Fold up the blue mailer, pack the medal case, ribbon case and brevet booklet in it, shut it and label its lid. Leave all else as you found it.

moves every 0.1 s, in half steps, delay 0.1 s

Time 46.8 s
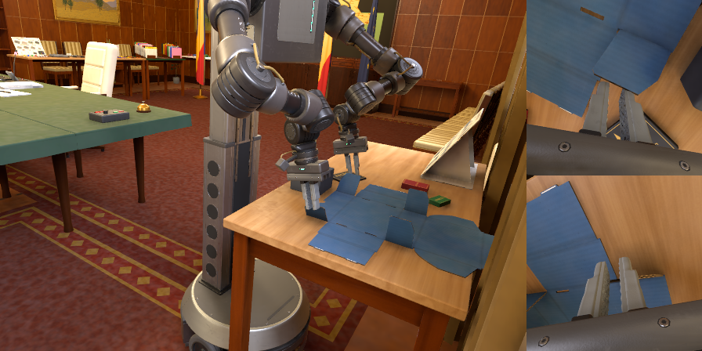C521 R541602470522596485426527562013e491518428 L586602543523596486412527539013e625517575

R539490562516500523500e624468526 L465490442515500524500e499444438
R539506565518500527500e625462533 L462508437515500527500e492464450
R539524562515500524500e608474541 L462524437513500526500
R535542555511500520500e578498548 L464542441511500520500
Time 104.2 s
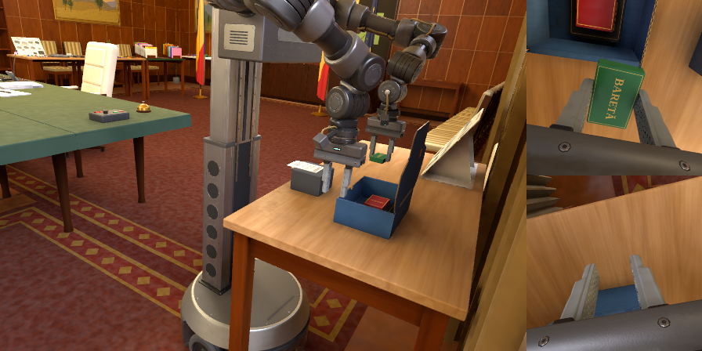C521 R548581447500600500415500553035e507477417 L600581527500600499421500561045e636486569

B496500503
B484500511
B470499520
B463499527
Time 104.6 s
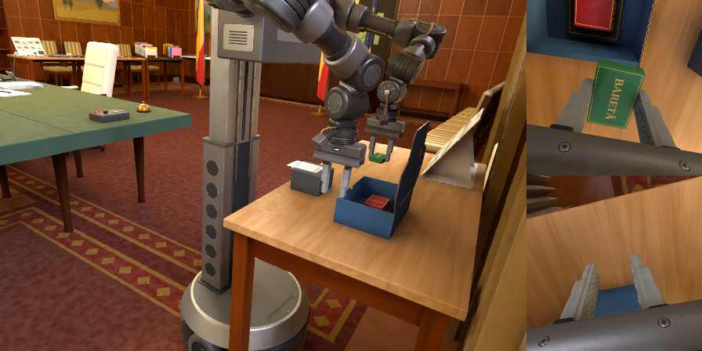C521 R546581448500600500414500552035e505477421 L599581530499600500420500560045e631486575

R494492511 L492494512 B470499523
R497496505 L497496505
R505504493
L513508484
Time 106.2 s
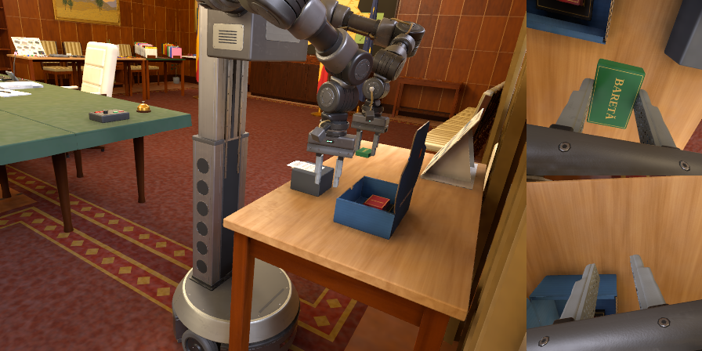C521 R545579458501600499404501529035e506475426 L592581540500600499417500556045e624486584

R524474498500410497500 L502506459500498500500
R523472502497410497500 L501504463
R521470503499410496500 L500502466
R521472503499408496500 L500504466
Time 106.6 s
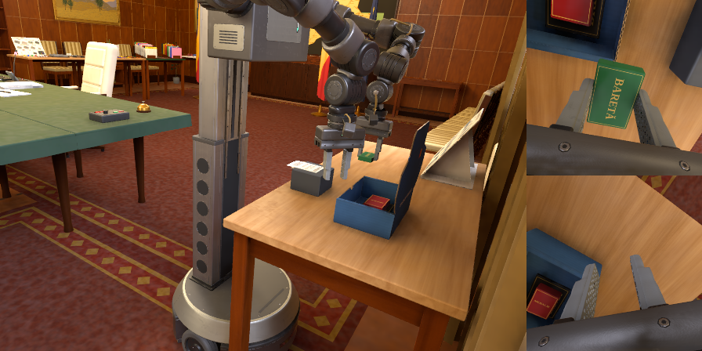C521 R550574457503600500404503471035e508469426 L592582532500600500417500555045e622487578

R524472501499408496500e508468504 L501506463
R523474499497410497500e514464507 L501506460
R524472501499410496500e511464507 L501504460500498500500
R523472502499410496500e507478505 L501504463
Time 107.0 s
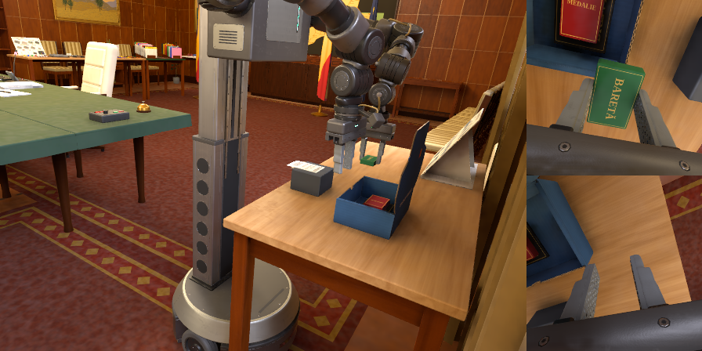C521 R554568458506600502438505422035e510463427 L592583525500600500417500555045e619487573

R521472503499408496500e501488502 L501504463
R523472502499408496500e505484503 L501504463
R521474501497408497500e507480505 L501506463
R523472499497410497500e513472510 L501504463
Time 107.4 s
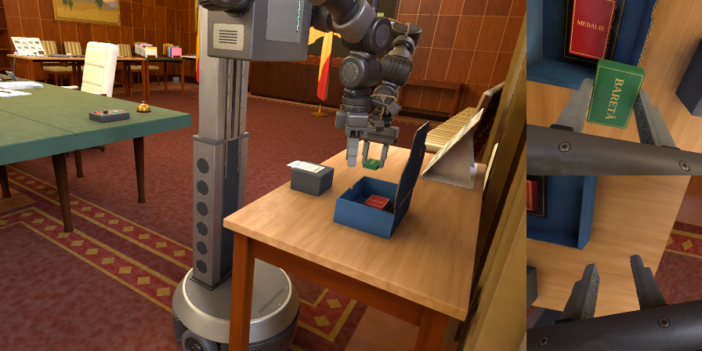C521 R559563458506600505501505400035e511458428 L592584517500600500416500554045e614488566

R521474501497410497500e515470511 L501506463499498498500
R523472502499410496500e516466513 L501504463
R521474501499410496500e518470516 L502506465
R529474497499416496500e516480513 L502506465
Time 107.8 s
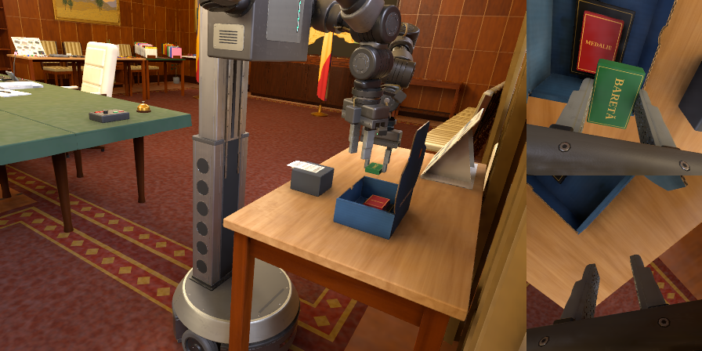C521 R562558458505600507551503414035e514454430 L593585511500600499416500554045e611488562

R551482481499436498500e527500517 L504512471
R576492463499460498500 L505520478
R603502445500480500500 L510528487
R608506442 L511530491500500500500
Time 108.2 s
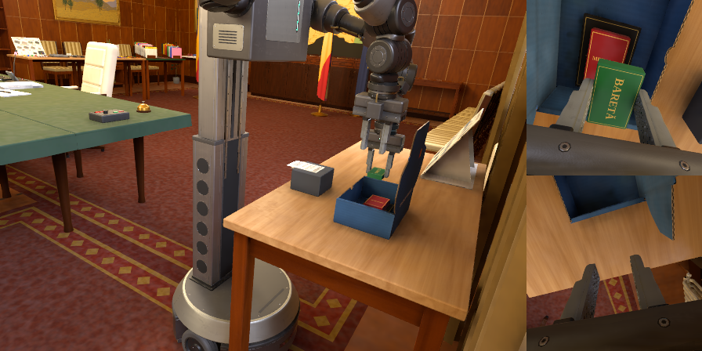C521 R574555453504600508584502445035e522453436 L593588504500600499416501554045e605491557

R579504460 L507522496
hold
R503500497
hold
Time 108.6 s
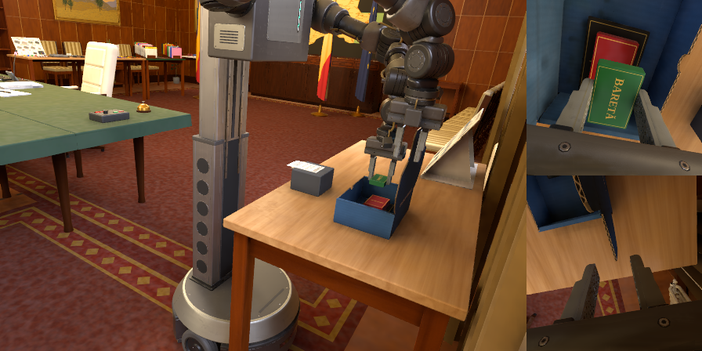C521 R587555447503600509585502447035e529456441 L595592504500600500416500554045e604492556

hold
hold
L503502500
R503502500 L503502500
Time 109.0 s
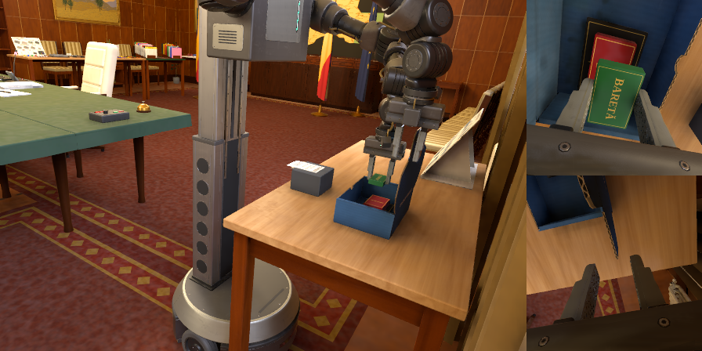C521 R586555447503600508585502447035e529456441 L594591503501600499416501554045e604492556

hold
hold
hold
hold
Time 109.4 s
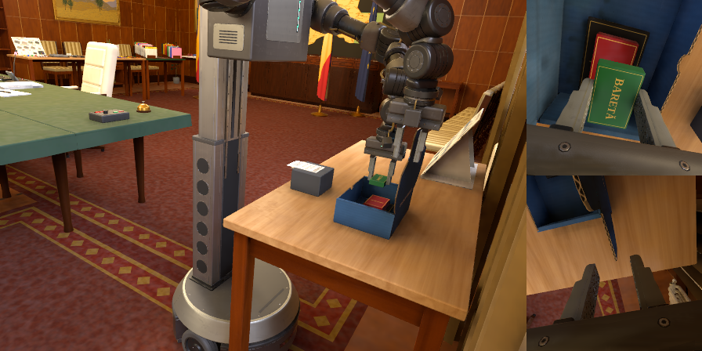C521 R586556447503600508585502447035e529456441 L595592503500600499416501554045e604492556

L501500502
L504514499
L509542498
L510562497
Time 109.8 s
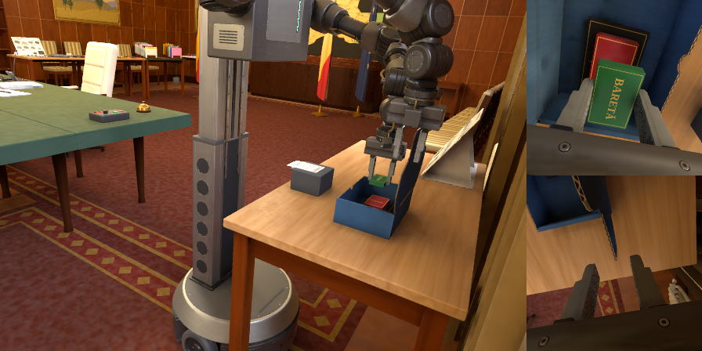C521 R587556447503600508585502447035e529456441 L595593503500600500416500554045e603494555

L507564499
L504550499
L500536500500502500500
L500522500
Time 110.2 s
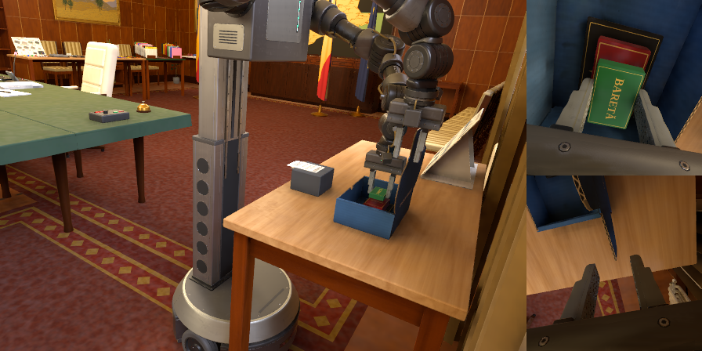C521 R587556447503600508585502447035e529456441 L596604503500600500416500554045e598500554

hold
hold
hold
hold
hold
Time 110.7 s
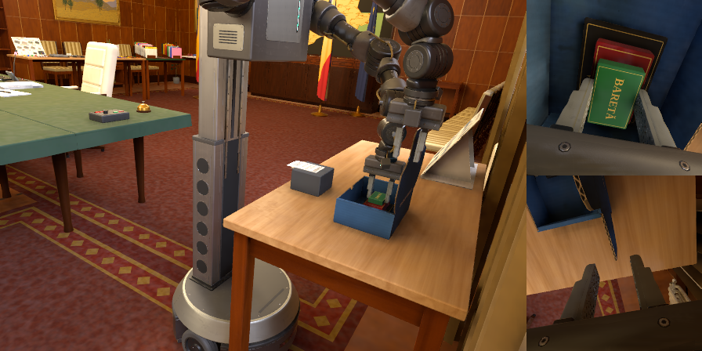C521 R587556447503600508585502447035e529456441 L596606503500600500416500554045e596502553

L498500501
hold
hold
L498500501
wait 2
L500500500500500500512
hold
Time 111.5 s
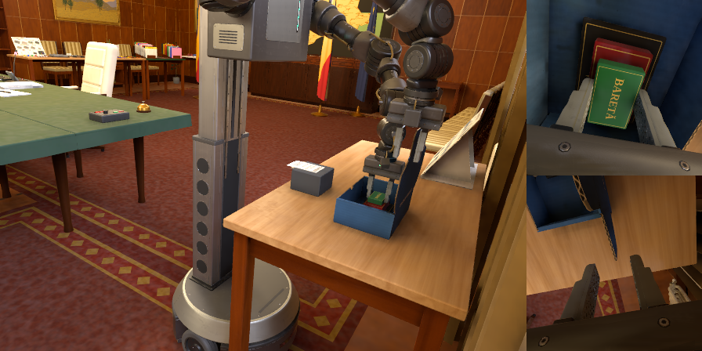C521 R586556447503600508585502447035e529456441 L596606503500600500416500554045e597502554

L500498500
hold
hold
L500498500
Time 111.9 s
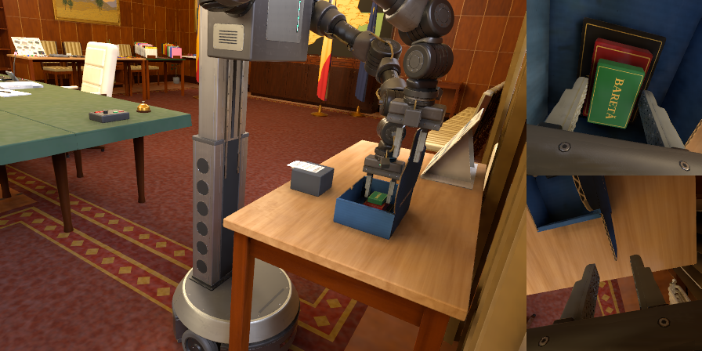C521 R587556447503600508585502447035e529456441 L596606503500600500416500554057e597502554

L498492501
L497466503
L492438506e537454510
L486412514500508500500
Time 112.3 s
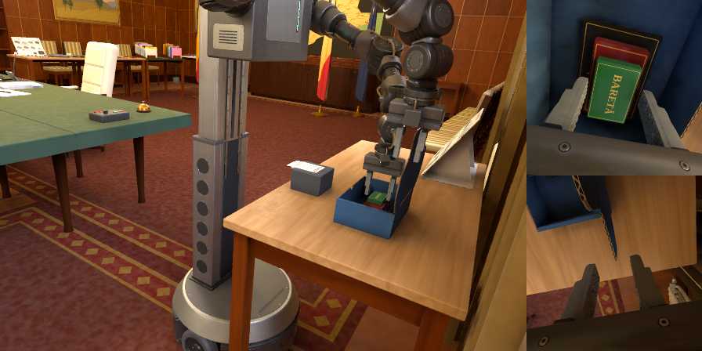C521 R587556447503600508585502447035e529456441 L595601503500600500416501554057e600498555

L480402522500520500500
L492416528499548498500
L506440529499576498500
L520458530497594497500
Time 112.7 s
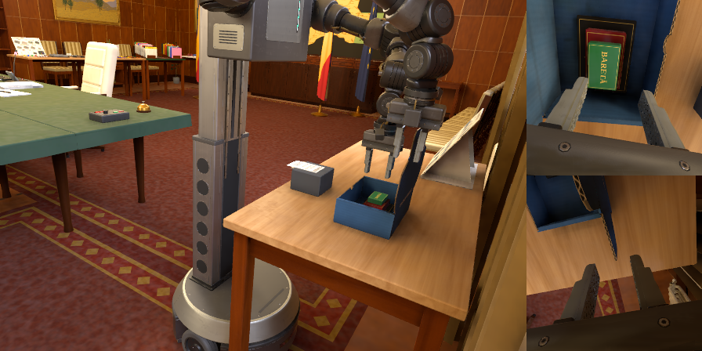C521 R586556447503600508585502447035e529456441 L593586507501600499429502570057e608489558

L523462528497598497500e532440523
L523464528497600497500e529438523
L520462527499600496500
L522462529499600496500
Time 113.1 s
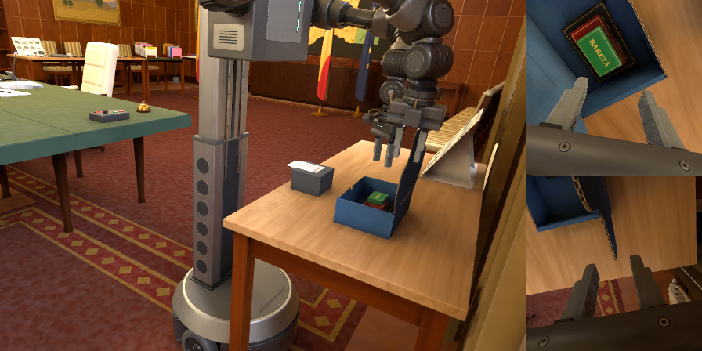C521 R587556447503600508585502447035e529456441 L598578513502600496494504600057e615475564

L520462527497598497500
L523464528497600497500
L522464529497600497500e517444527
L523462530497600497500e515440527
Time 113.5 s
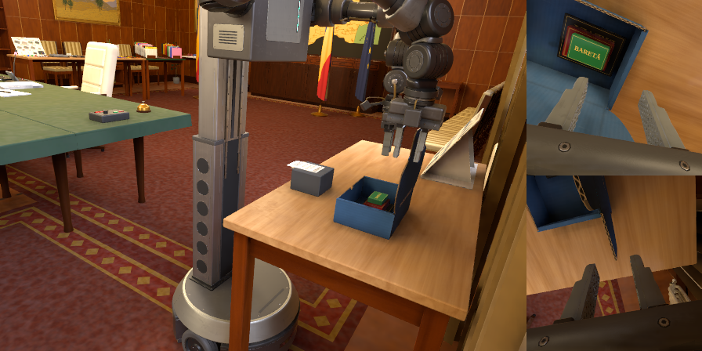C521 R587556447503600508585502447035e529456441 L602571519501600493556505582057e619464569

L522462529497600497500e514442530
L520462527497600497500e519464539
L520462527497600497500
L522464529497600497500e518478540
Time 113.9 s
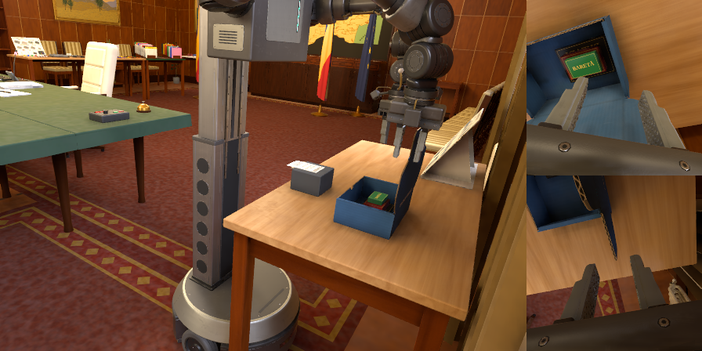C521 R586556447503600508585502447035e529456441 L606564523498600492592505538057e622457574

L524462529497600497500e515468540
L522464529497600497500e511468535
L525464524497594497500e509478529
L544474500497574497500e504490515
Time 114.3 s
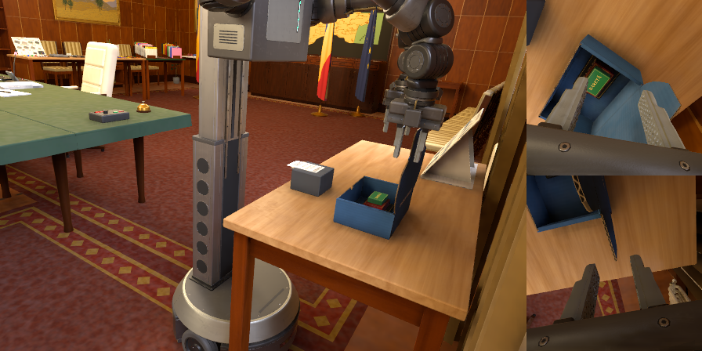C521 R587556447503600508585502447035e529456441 L611557529495600493594502466057e625450583

L571484470499550498500e499512493
L598498439500524500500e489528465
R502502499 L604506429500510500500
L572506445
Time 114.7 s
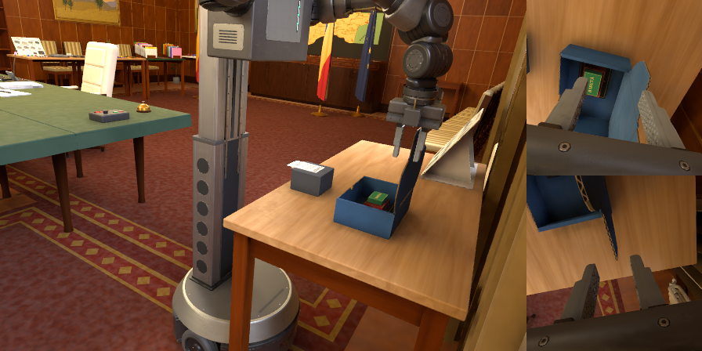C521 R586556447503600508585502447035e529456441 L624555522493600493584502446057e625452581

L534500475
hold
hold
hold
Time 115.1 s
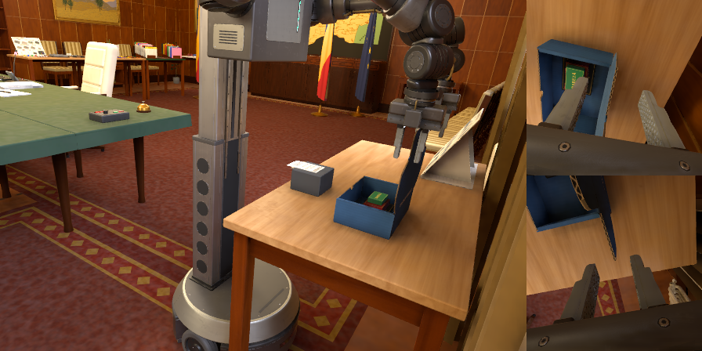C521 R587556447503600508585502447035e529456441 L631555517494600493584502446057e622455575

hold
L500502497
L500502497
L499502498
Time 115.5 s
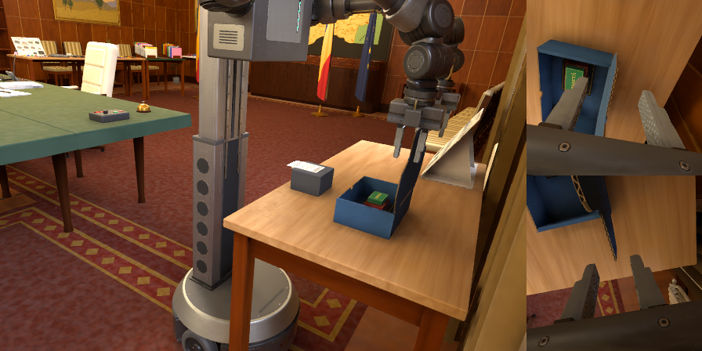C521 R587556447503600508585502447035e529456441 L631556517494600493584501446057e622455575

hold
L500500500
hold
hold
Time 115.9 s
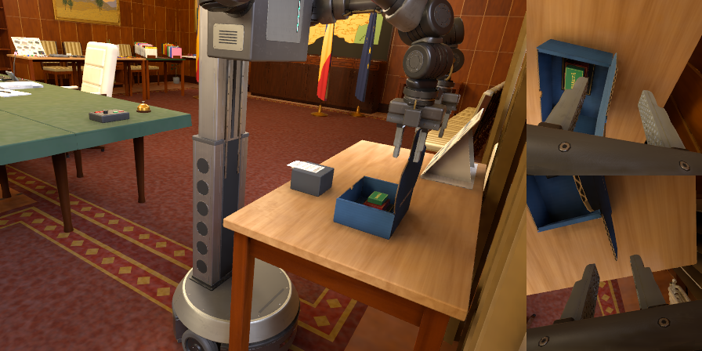C521 R587556447503600508585502447035e529456441 L631556517494600493584501446057e622455575

R499534506 L497534500500498500479
R502568512 L494568499
R503588513e512574508 L493588498e497576484
R505578509 L498578494e495570488
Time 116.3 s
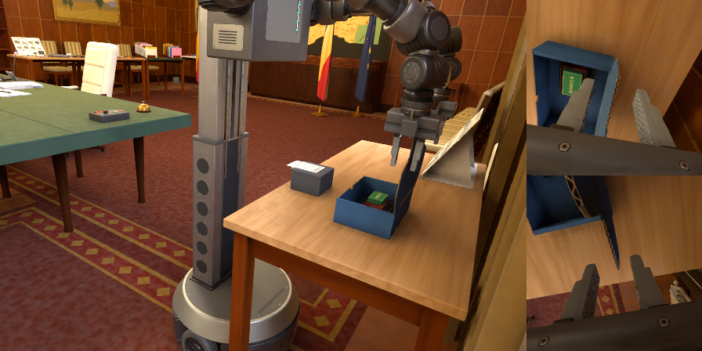C521 R586564448503600508585502447035e530460442 L630564517494600493584502446037e622459574

R501550504 L497550497e498546491
R500520503 Le499518498
hold
hold
